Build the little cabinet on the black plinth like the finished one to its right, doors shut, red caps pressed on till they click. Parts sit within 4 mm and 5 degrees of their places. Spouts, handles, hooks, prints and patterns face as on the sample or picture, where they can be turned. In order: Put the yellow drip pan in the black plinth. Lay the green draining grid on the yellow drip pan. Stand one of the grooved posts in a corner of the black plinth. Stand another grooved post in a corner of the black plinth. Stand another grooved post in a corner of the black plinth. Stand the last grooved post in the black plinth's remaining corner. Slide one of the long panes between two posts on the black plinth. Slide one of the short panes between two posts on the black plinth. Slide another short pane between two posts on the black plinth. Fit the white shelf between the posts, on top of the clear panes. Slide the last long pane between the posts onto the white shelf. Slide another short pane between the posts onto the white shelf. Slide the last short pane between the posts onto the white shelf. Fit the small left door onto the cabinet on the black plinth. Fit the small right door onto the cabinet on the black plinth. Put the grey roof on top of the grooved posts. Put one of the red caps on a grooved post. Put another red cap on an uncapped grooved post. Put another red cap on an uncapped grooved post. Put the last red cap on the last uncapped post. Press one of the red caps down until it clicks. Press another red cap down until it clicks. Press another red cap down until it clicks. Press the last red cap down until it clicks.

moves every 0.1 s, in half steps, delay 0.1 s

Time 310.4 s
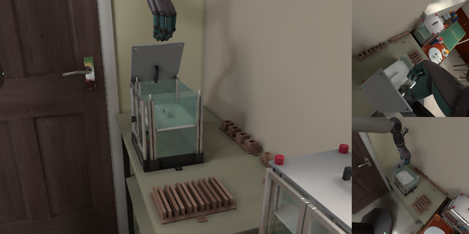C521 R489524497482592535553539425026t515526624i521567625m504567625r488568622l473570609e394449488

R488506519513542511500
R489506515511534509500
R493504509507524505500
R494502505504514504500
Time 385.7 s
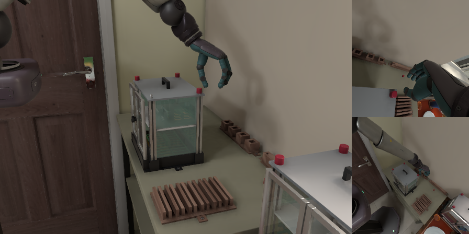C521 R530559469502600492599497488028t515525624i521569625m504568625r487569622l472570609e435449469

R603570418529544493500e595584441
R599576420529544493500e587592445
R588580429524538494500e578596454
R578584438519528492500e569598463
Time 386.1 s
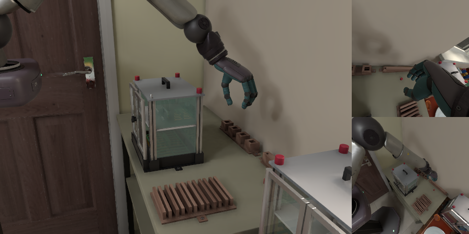C521 R547570457504600508594499465028t515525624i521569625m504568625r487569622l472570609e450462460

R571594447512518495500
R566608450
R558624456502504498500
R549636463
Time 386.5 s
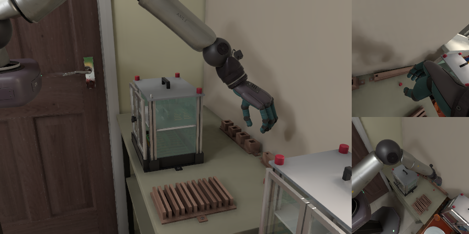C521 R559585448507599515588501453028t515525624i521569625m504568625r487569622l472570609e461478454

R534638475
R522632482
R511606491
R504576496
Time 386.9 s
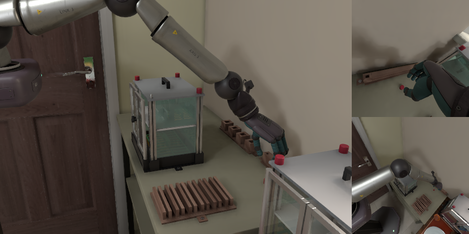C521 R566606444508598516588501453028t515525624i521569625m504568625r487569622l472570609e468499450

R500542498
hold
R498506500
hold
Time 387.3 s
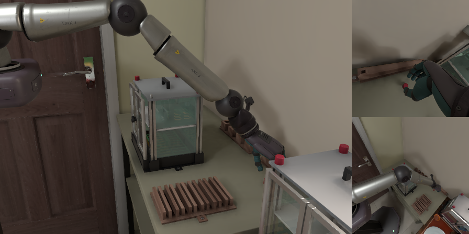C521 R567616443508598515588500453028t515525624i521569625m504568625r487569622l472570609e469508450

hold
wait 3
R498498502
hold
hold
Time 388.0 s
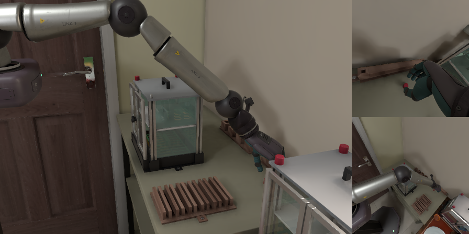C521 R567616443508598515588500453028t515525624i521569625m504568625r487569622l472570609e469509450

hold
hold
R496512498
R494526497
R494538497
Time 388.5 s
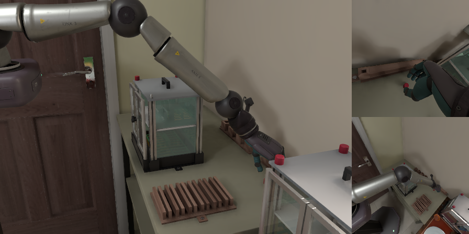C521 R567617443508598515588500453028t515525624i521569625m504568625r487569622l472570609e469509450

R496542498
R496530498
hold
R498504500
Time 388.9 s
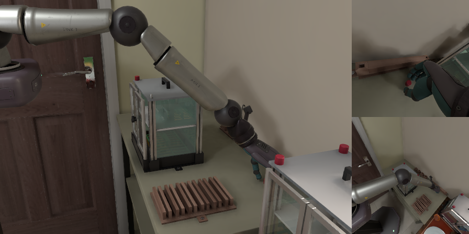C521 R567623443508598515588500453028t515525624i521569625m504568625r487569622l472570609e469515450

R498500500
hold
hold
Rt500504500i500496500m500496500r500495500l500495500
hold
